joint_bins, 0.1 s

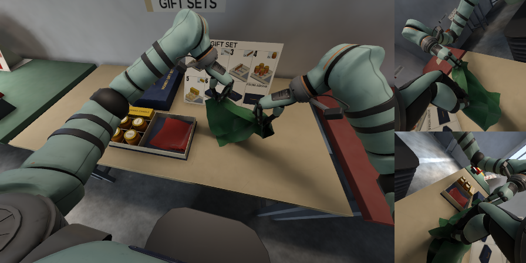R joints 61 45 -23 109 125 -111 13, 464 -105 186, 0 0 -100, 7 100 0, 0, tips 13 27 105, 17 40 105, 2 39 105. L joints 79 36 -37 85 131 -108 -3, 516 33 211, -1 0 -100, 15 99 0, 0, tips 12 -28 104, 18 -38 104, 4 -40 104. Torso joints 202. Base. Camera 164 18 512, 56 16 -82, 22 -97 -4

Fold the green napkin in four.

122 126 132 124 126 125 122 0 128 128 128 128 128 128 128 128 128 131 121 127 118 124 129 123 0 128 128 128 128 128 128 128 128 128 128 128 128 128
